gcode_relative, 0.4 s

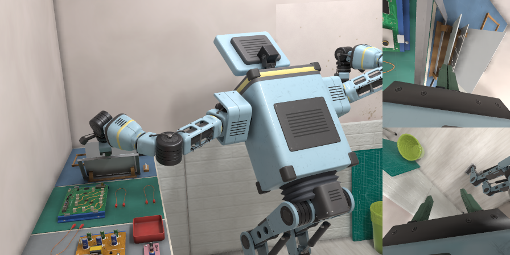R 198 -471 1027, -1 0 -100, -74 68 0, 67. L 294 707 900, 55 -15 -82, 79 -21 57, 1. Base. Camera -1377 1008 1411, 90 -37 -24, -39 -92 -6

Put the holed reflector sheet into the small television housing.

T2 G91 G1 X0.0 Y0.0 Z0.0 A0.0 B0.0 C0.0 S15.7
